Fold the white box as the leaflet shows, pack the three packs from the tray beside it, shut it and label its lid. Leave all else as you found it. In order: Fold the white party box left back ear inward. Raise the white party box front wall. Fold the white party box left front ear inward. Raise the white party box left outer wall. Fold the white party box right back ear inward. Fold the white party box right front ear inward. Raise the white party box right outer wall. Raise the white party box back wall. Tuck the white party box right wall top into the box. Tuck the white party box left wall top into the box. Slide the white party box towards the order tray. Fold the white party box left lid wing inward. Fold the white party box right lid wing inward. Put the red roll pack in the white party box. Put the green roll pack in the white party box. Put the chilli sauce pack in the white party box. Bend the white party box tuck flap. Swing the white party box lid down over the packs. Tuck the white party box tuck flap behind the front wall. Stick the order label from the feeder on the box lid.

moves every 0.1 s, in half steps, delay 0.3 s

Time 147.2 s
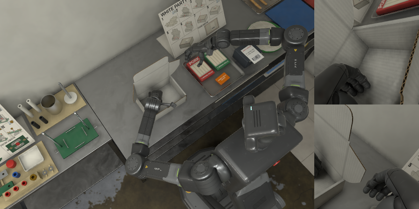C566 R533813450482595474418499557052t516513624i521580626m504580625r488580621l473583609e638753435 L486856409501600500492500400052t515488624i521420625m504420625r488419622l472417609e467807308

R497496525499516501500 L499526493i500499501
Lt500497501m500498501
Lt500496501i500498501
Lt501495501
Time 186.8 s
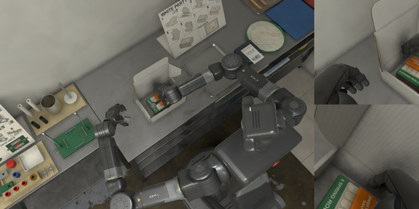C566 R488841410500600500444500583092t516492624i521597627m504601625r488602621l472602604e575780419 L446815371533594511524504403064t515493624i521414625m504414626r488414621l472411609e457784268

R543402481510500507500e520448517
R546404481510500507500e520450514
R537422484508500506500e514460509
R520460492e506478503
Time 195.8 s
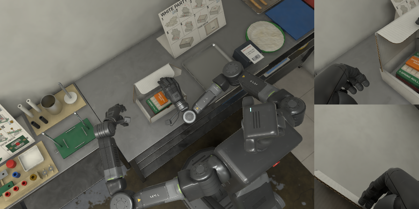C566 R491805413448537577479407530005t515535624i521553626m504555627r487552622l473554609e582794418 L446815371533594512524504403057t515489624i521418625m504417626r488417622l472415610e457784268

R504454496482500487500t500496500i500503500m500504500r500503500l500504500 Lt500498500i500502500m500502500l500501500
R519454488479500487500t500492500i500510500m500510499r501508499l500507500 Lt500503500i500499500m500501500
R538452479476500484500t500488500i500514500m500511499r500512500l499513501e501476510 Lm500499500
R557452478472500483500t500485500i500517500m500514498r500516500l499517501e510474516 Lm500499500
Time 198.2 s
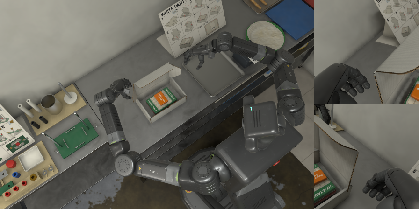C566 R529812443480593469411496546052t515513625i521580626m504580625r487580622l472582609e633793431 L450814406539592506508503400051t515486624i521420625m504420625r488419622l472417610e458789308

R415506496500500500500
R435504496
R467502498
hold
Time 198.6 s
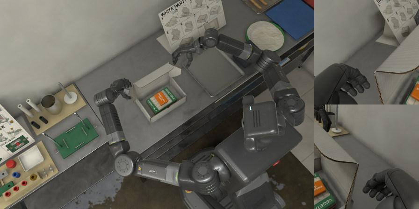C566 R515813444481592466410497543052t515513625i521580626m504580625r487580622l472582609e621793431 L450814406539592506508503400051t515486624i521420625m504420625r488419622l472417610e458789308

hold
hold
R497498483 L520498500
R488498467e494498500 L537498501
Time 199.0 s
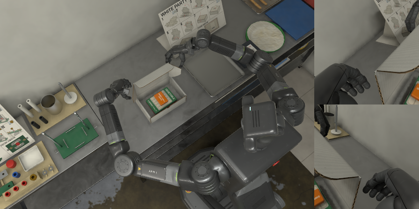C566 R508814444481592466410497543052t515513625i521580626m504580625r487580622l472582609e612793431 L450814406539592506508503400051t515486624i521420625m504420625r488419622l472417610e458789308

R482500459 L547500502
R481500460 L548500504
R479502459 L548502506
R481502460501500501500 L545502506501502501500
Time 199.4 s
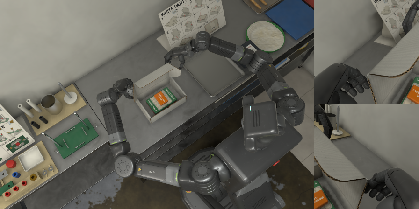C566 R506814440481592466410497543052t515513625i521580626m504580625r487580622l472582609e612793431 L454814406539592506508503400051t515486624i521420625m504420625r488419622l472417610e458790307

R495510463507500504500t501502500 L537510495507502504500e499508479
R512518466511500509500 L530518479510500507500
R520526469513500510500t502503499 L524524471514498509500i501500500
R520528469514500509500t502504499 L523526472514500509500t501498501
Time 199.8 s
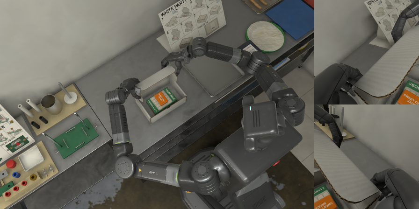C566 R502815433480592467410496544054t514511625i521581626m504580625r487580622l472582609e609794430 L463815407538592507507504400053t514488624i521420625m504420625r488419622l472417610e458791306

R519532473514500509500 L519530473514500509500t502497501
R519534476514500509500t501504500i500497499 L516534476514500509500
R517536480514500509500 L514536478515500510500i500502500
R516534485514500509500 L512534480515500510500
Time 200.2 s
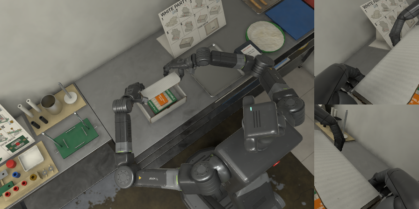C566 R506821427473594477411485543054t515512624i521582626m504580625r487580622l472582609e617800428 L468821401531593517507516401053t514488625i521418625m504420625r488419622l472417610e458795293

R511524492508500506500i499496500 L507524487i500503500
R506512497 Lt501498499i499502500r500502500l500501500
Lt501494499i499504500m500502500r500505500l500505500
Rt501503501i500496501 Lt501492499
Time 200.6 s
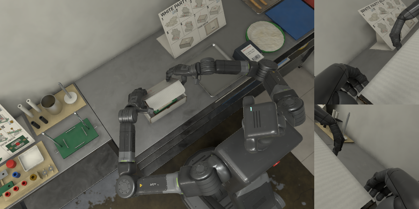C566 R508827424467593485412476541053t515513624i521582625m504580625r487580622l472582609e622804426 L469827398526593526506525403053t515487625i522418625m504420625r488419622l472417610e459798286

Ri500495501 L503500500i500505500m500502500r500504500
Li500505500m500503500r500503500l500502500
Ll500502500
Rt502504500 Lt501498500
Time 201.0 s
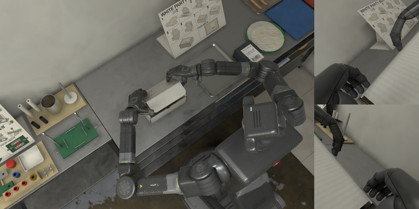C566 R508827424467593486412475541053t515513625i521581626m504580625r487580622l472582609e623805425 L469828398526593526505525403049t515484624i521419625m504421625r488424622l472422610e460799285

Li500503500
R503500500t502504499 Lt501499500i500502500m500501500
R518490499501506496500i499496499 L500498497t501500500
R541476496503514494500 L494498494499502501500
R558464494504520493500 L492498491
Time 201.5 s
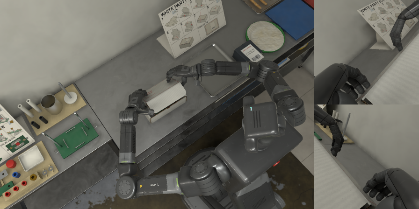C566 R508827424467593486412475541052t515513625i521580626m504580625r487580622l472582609e623805425 L469828398526593526505525403048t515484624i521420625m504422626r488426622l472424610e460799285

R562458492503522492500t501501500i500498500 L493498490500502500500i499501500
R551456478506522494500t499498500i500499500
R536454460513522499500t499497500i501500500 L499498496
R518452438520524503500i501502500e462502501
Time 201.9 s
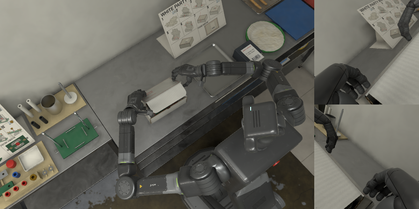C566 R516823423469595491416477549048t516517624i520578625m504580625r487580622l472582609e627805426 L468828397526593525504525403049t515485624i521419625m504422626r488426622l472424610e459798285

R503448422525526509500i501503500e429506496
R483454422524522507500
R464468434516518502500
R444486448509514494500
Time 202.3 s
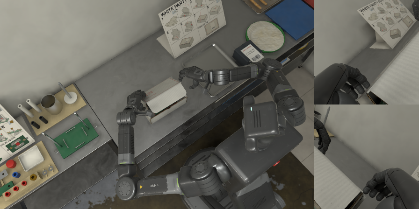C566 R523813415468595506425471560050t516514624i521579625m504580625r487580622l472582609e626804426 L468828396526593525504525403049t515485624i521419625m504422626r488426622l472424610e459798284

R430496459504512493500
R424500465503510492500 Lt500501500
R426502466503510492500e402482465
R427502465503510492500
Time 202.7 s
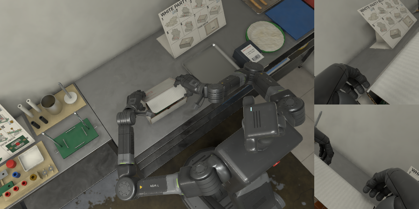C566 R514808403470593519434465566051t516514624i521580625m504580625r487580622l472582609e605805423 L467828396526593525504525403049t515485624i521419625m504422626r488426622l472424610e459798284

R428500466503510494500 Lt500502500i500501500m500497500r500493500l500493500
R448498475501506496500 Lt500501500
R478500488501502499500 Lt500501500
Li500502500
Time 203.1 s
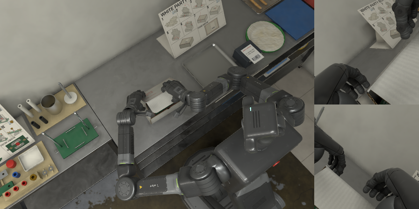C566 R498809396477595523437468570051t516514624i521580625m504580625r487580622l472582609e584802416 L467828396526593525504525403050t515485624i521419625m504422626r488426622l472424610e459798284

Li500503500
hold
Li501503500
hold
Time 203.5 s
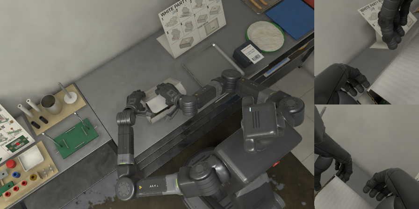C566 R493809394479595524438468571051t516514624i521580625m504580625r487580622l472582609e577801411 L467828396526593525504525403052t515486624i521419625m504419626r488419622l472417610e459798284

R501498499 L504498499
R501498499 L507496499i500503500
hold
hold
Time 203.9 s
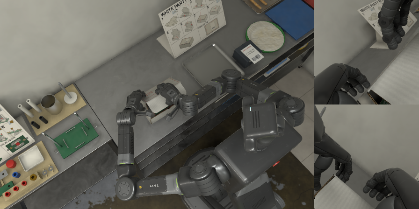C566 R493809394479595524437468571051t516514624i521580625m504580625r487580622l472582609e577801411 L467828396526593525504525403052t515486624i521419626m504419626r488419622l472417610e459798284

hold
R503516500 L497496503497504506500t500505500i500496500m500496500r500495500l500495500
R503532500499500499500 L489494508493508513500t500510500i500489500m500490500r500490500l500490499
R503534500 L480492517488514520500t500515500i500482499m500485499r500485500l500488497
R503520500500498500500 L474490522485518525500i500487500l501492497
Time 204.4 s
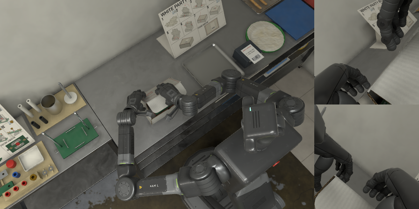C566 R493809394478595524438468571051t516514624i521580625m504580625r487580622l472582609e577801411 L468827396526593525504525403052t515487624i521420626m504419626r488419622l472417610e459798284

R503512500501498501500t499500500 L474500531484524521500i500494500m500494500
R501506501 L478512541484528515500
R501504501503500503500t499500501i499499501 L484522549484532510500
R503504503 L487524552486534508500
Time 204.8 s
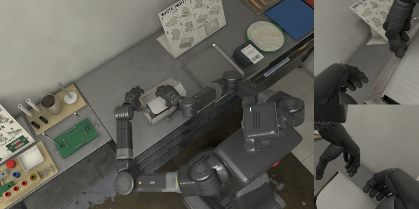C566 R493815393479595524437468571052t516513624i521581625m504580625r487580622l472582609e578804410 L463827399516597516493518402080t515500625i521404625m504406625r488405622l472405607e458796291

R504504501503500503500 L491532548487532507500
Rt499501500 L495538538491526506500
R503502500504500501500 L500550520494514503500
R503504500i500498499 L504554501
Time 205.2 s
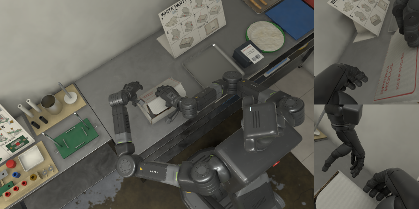C566 R493816394477594525437466570053t515513625i521581626m504580625r487580622l472582609e579804410 L459831408511599502470505405084t515502624i521404626m504404626r488403622l473403606e460794310

R503504500503500503500 L510542485
R501504501t499502499 L514522480501500501500
R500510506504500504500i500498500 L512506483
R497518508507500507500t500502499 L510502490
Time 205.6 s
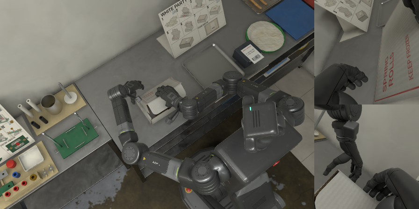C566 R493817394476593527438464570053t515513625i521581625m504580625r487580622l472582609e580805410 L458842412509600496459500409084t515502624i521404626m504404626r488403622l473403606e465797319

R496524513508500509500i501498500
R493524515508500506500t500503500
R491522520e507500504
R490522521500500500500i500498500e506498506
